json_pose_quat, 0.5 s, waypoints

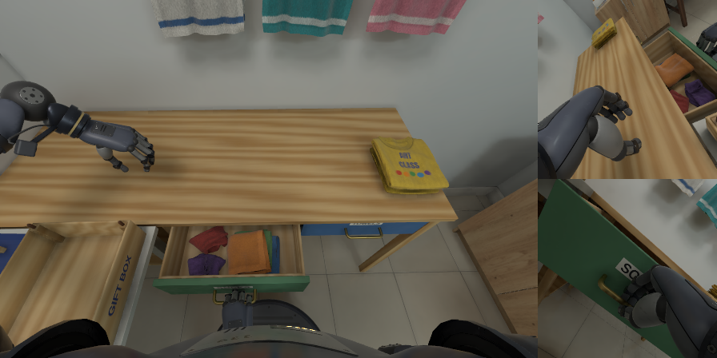R 202 103 672, 48 7 -88, 86 14 48, 2, tips 16 40 124, 21 58 124, 4 57 124, -12 56 122, -28 58 109. L 483 350 953, -1 0 -100, -12 99 0, 40, tips 15 -19 124, 21 -74 125, 4 -74 125, -12 -75 122, -27 -77 109. Base. Head 0 54. Camera 123 1 1403, 58 0 -81, 0 -100 0
{"right": {"position": [0.202, 0.103, 0.672], "rotation": [0.163, 0.628, 0.738, 0.189], "gripper": 0.002, "thumb": [0.016, 0.040, 0.124], "index": [0.021, 0.058, 0.124], "middle": [0.004, 0.057, 0.124], "ring": [-0.012, 0.056, 0.122], "little": [-0.028, 0.058, 0.109]}, "left": {"position": [0.483, 0.350, 0.953], "rotation": [0.003, 0.060, -0.998, 0.001], "gripper": 0.040, "thumb": [0.015, -0.019, 0.124], "index": [0.021, -0.074, 0.125], "middle": [0.004, -0.074, 0.125], "ring": [-0.012, -0.075, 0.122], "little": [-0.027, -0.077, 0.109]}, "base": [0.000, 0.000, 0.000], "head": [0.001, 0.949]}

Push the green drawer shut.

{"right": {"position": [0.245, 0.104, 0.675], "rotation": [0.181, 0.621, 0.732, 0.215], "gripper": 0.000, "thumb": [0.018, 0.066, 0.111], "index": [0.020, 0.048, 0.120], "middle": [0.005, 0.052, 0.121], "ring": [-0.012, 0.052, 0.120]}, "left": {"index": [0.021, -0.074, 0.126], "middle": [0.004, -0.075, 0.125], "little": [-0.027, -0.076, 0.109]}}
